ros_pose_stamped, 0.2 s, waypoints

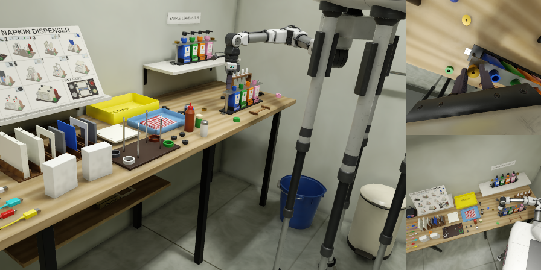R 543 342 143, 0 0 -100, 95 -32 0, 27. Base. Camera -1062 1085 581, 86 -34 -38, -33 -94 8
pose: {position: {x: 0.5428, y: 0.3421, z: 0.1434}, orientation: {x: -0.811, y: -0.585, z: 0.000, w: 0.002}}
gripper: {position: 0.0267}
base: {forward: 0.0000, left: 0.0000, turn_left: 0.000}

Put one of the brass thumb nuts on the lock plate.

pose: {position: {x: 0.5427, y: 0.3421, z: 0.1344}, orientation: {x: -0.811, y: -0.585, z: -0.003, w: 0.002}}
gripper: {position: 0.0003}
base: {forward: 0.0000, left: -0.0001, turn_left: 0.000}
